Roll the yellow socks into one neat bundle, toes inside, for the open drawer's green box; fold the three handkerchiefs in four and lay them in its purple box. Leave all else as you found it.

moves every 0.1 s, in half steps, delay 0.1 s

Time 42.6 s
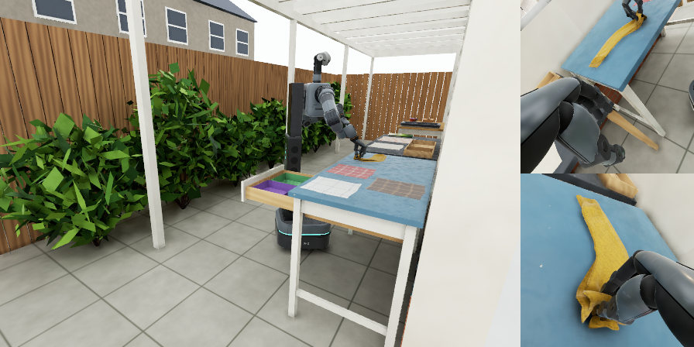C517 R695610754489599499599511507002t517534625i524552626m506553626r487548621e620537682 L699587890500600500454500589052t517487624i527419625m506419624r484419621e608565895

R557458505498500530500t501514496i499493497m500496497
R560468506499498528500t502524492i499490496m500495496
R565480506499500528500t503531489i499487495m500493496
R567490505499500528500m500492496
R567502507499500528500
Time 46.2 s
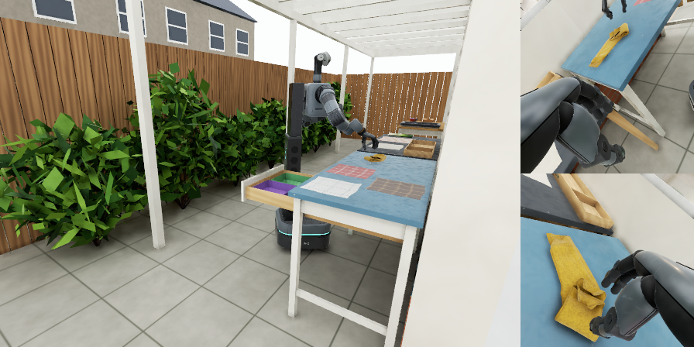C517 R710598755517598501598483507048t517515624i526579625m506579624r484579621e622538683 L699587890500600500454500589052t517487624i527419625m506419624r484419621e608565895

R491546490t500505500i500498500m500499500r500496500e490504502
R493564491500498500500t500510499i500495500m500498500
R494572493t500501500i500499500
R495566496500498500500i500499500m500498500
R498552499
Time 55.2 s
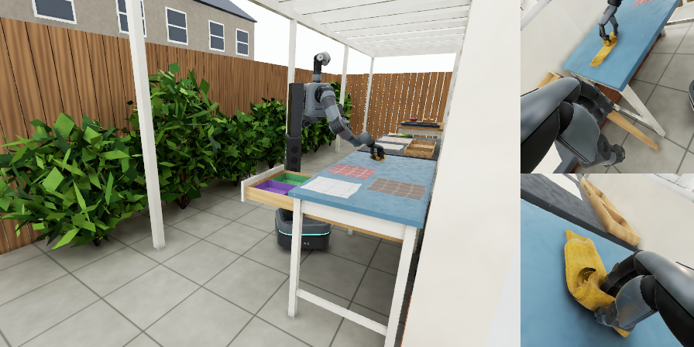C517 R728618761522597508591476534022t517531624i526569625m506570624r486560622e629553694 L699587890500600500454500589052t517487624i527419625m506419624r484419621e608565895

R504512502498498506500t500507499r501494499
R514490513493484517500t500507499r501493499
R523468523487470529500t500507499r501492499
R532456533482464536500
R536450542479464534500t500505500r501494499
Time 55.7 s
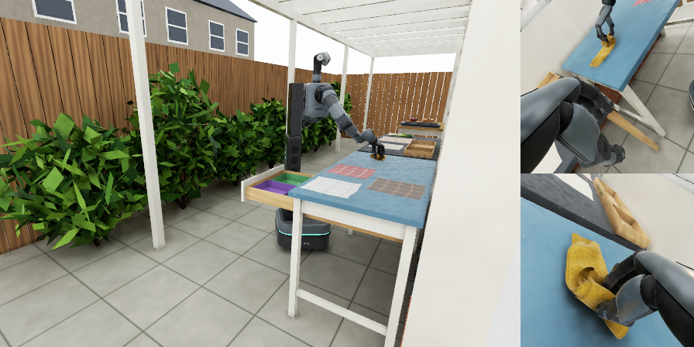C517 R731613764508600504587491549016t517538624i526569625m506571624r487553621e650538690 L699587889500600500454500589052t517487624i527419625m506419624r484419621e608565895

R538454553478464532500t500505500
R540466559476462531500t500505500
R541480561475462528500t500507499
R541494561474462526500t501509497i500494499m500497500r499515500
R538512558473464523500t501517493i499489497m500494498
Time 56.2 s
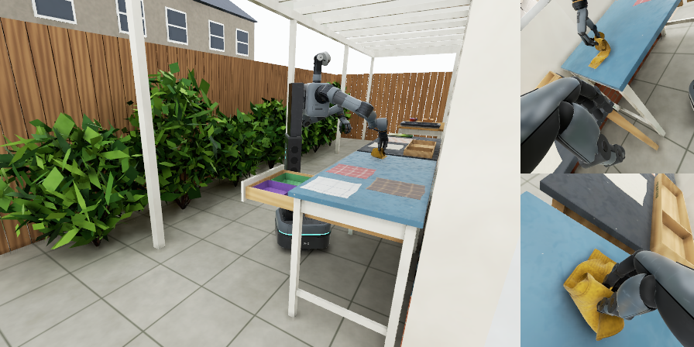C517 R741604779483596479563527573012t517542624i526570625m506572625r487549621e679526710 L699587890500600500454500589052t517487624i527419625m506419624r484419621e608565895

R534524554472464520500t502521490i499486496m500493498r499512500
R526536546469462517500m500494498
R520540535470466515500t503518492
R509528519481480509500t502508496i499492498m500497499r500503500
Rt501489500i500500499m500501500r499507500
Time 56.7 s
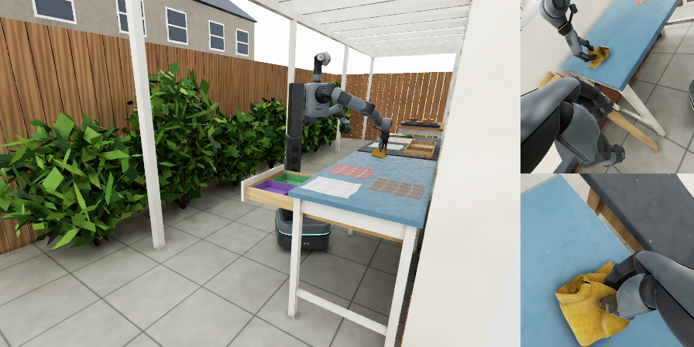C517 R748612790478582447530557577006t517546623i525568625m506570624r486563621e690527743 L699587890500600500454500589052t517487624i527419625m506419624r484419621e608565895

R502504496499498497500t501480501i501506500m500504500r499510500
Rt500475501
Rt500477500i501507501
R502502501t499489500i500502501r500502500
Rt500498499i500501500
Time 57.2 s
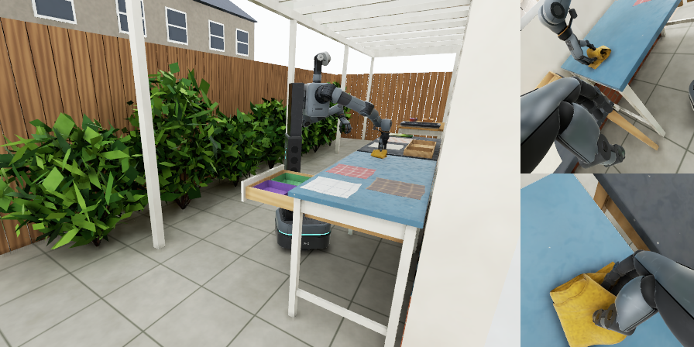C517 R748612790480582446529558576040t517518623i526574625m506573624r485573621e690527743 L699587890500600500454500589052t517487624i527419625m506419624r484419621e608565895

R501500498t499500500i500501500m500502500r500503500
R499492497t500497500i500505499m500505500r500506500
R498482495505502498500i500505500
R496468489520506489500r500503500
R490458483537512481500
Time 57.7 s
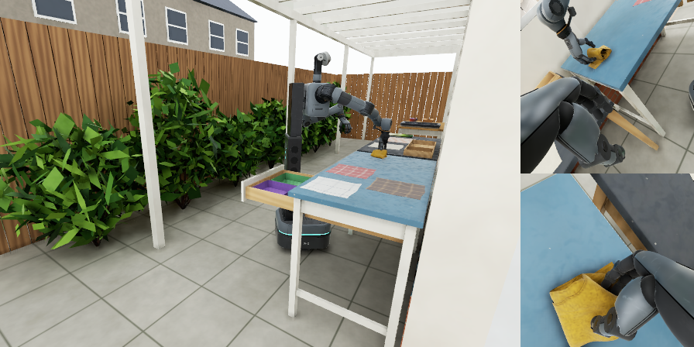C517 R748609790481584449531554578046t517516623i526578625m506578624r485579621e689526735 L699587890500600500454500589052t517487624i527419625m506419624r484419621e608565895

R481458468544514478500
R473466456547514477500
R467476451547514477500e421496375
R466484453547514477500
R470490459545514476500
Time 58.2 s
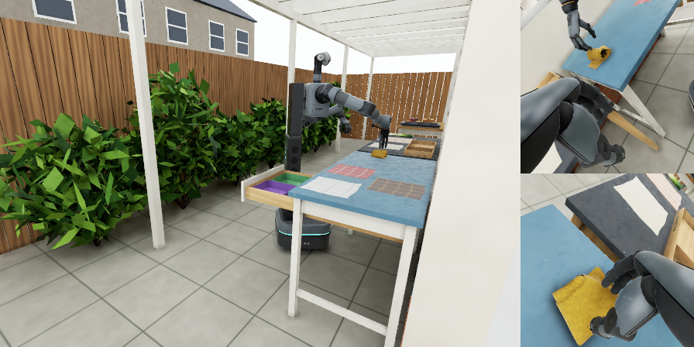C517 R742599780499600494550505587047t517515623i526579625m506579624r485579621e672525700 L699587889500600500454500589052t517487624i527419625m506419624r484419621e608565895

R476496466542514479500
R485500480527508488500
hold
R502504501
hold
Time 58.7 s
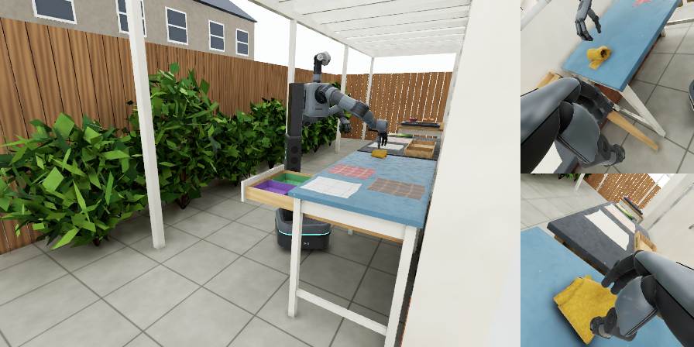C517 R739598776510599514554483582047t517515623i526579625m506579624r485579621e661526691 L699587889500600500454500589052t517487624i527419625m506419624r484419621e608565895

R500506500500502500500t500499500i500501500m500502500r500501500
R495524502501514498500
R491544507503526497500
R489562511503532497500t500499500
R492570508504532495500
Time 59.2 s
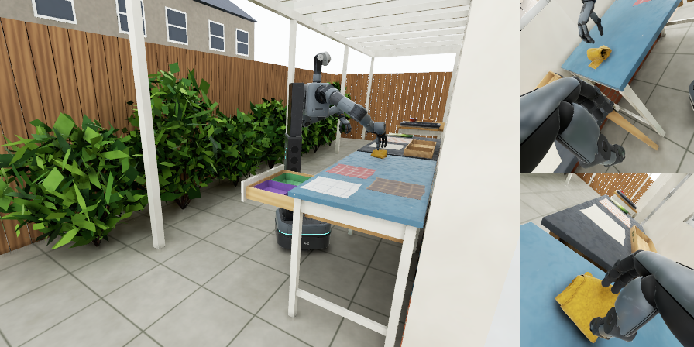C517 R738604777512598514564481574049t517514623i527580625m506580624r484580621e654539694 L699587890500600500454500589052t517487624i527419625m506419624r484419621e608565895

R496564505504532495500
R497552501502532496500
R498540499501520498500
R498532499t500503500i500497500m500498500r500497500
R500520500t500505500i500495500m500496500r500495500
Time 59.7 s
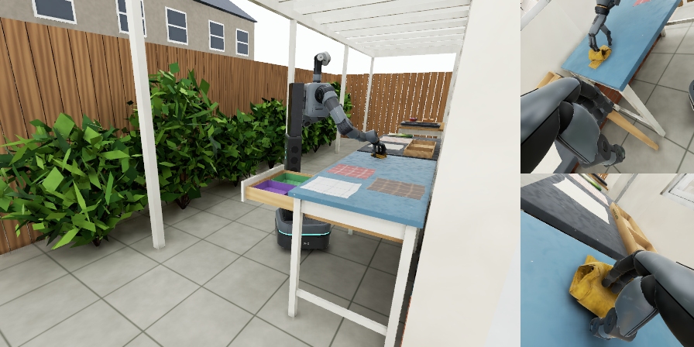C517 R737617778518597514579478556050t517514623i527580625m506580624r484580621e642556703 L699587890500600500454500589052t517487624i527419625m506419624r484419621e608565895

R503514499t500505500
Rt500505500i500495500m500496500r500495500
Rt500504500i500495500m500496500r500495500
R501514498t500504500i500495500m500496500r500495500
R503514499t500503500i500495500m500496500r500495500
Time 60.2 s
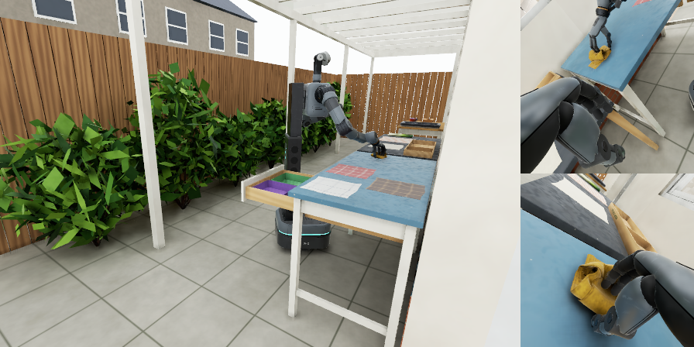C517 R738618778519597514579477556039t517520623i526576625m506575624r485572621e642556703 L699587890500600500454500589052t517487624i527419625m506419624r484419621e608565895

Rt500503500i499495500m500496500r500495500
R501514498t500504500i499495500m500496500r500495500
Ri499494500m500496500r500495500
R501516498t500504500m500496501r500495500
R501516498t500504500i499494499m500496500r500495500
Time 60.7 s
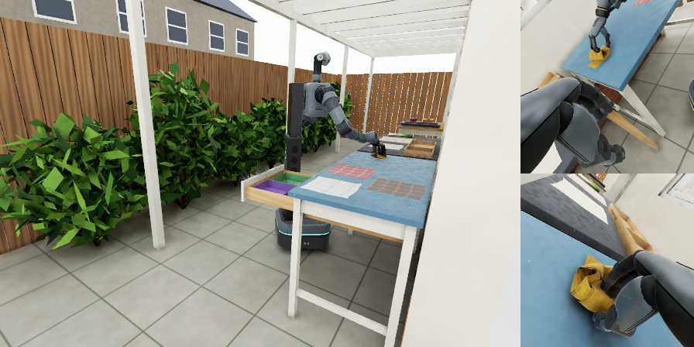C517 R739618779519597514579476556030t517525624i526572625m506570624r486564621e643557704 L699587890500600500454500589052t517487624i527419625m506419624r484419621e608565895

R501516498t500504500i499493499m500495500r500495500
Rt500504500m500495500r500495500
R501518498t500504500i500499500m500495500r500495500
Rt500505500i500501500m500495500r500495500
R499518497t500505500m500494500r500495500
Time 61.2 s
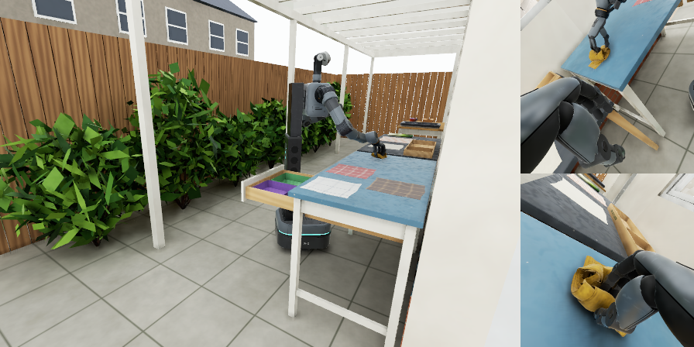C517 R739618779519597514579476556021t517529624i526569625m506566625r486557621e644557704 L699587890500600500454500589052t517487624i527419625m506419624r484419621e608565895

Rt500505500r500495500
R503514499496500505500t500505499m500499499r500495500
R514494508490498513500t500506499r500494500
R524470515484496522500
R535454524483494525500t500504500
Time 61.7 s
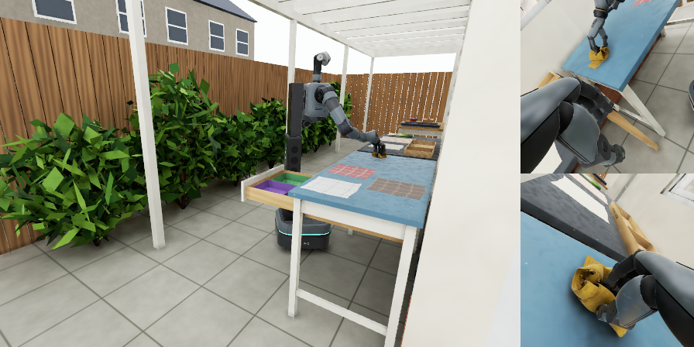C517 R741615780514599510580483558015t516535623i526569624m506563624r487550621e651553704 L699587889500600500454500589052t517487624i527419625m506419624r484419621e608565895

R542450533483494525500t500504500
R547458538482494523500
R548468540482492523500t500504500
R552482542482492523500t500504500
R552496542482494521500t500504500
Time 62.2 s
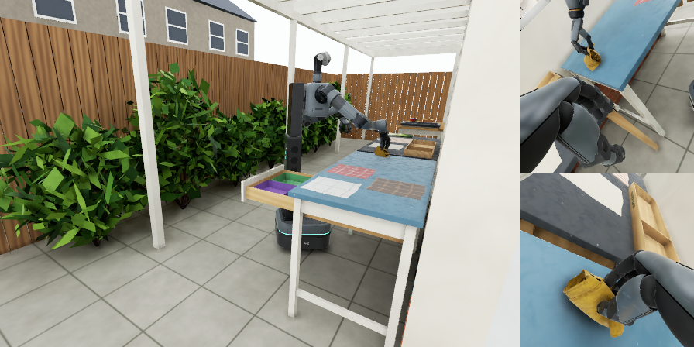C517 R753604790489599491576514563010t517540624i526570625m506564624r487548621e675541719 L699587890500600500454500589052t517487624i527419625m506419624r484419621e608565895

R549512538482494521500t500505500
R544522534482494521500t500506500
R532530527484494517500t500505498i500497500m500499500r499513500
R523536518485496515500t501514494i499492498m500495499r499512500
R518530510487498510500t501512494i499491498
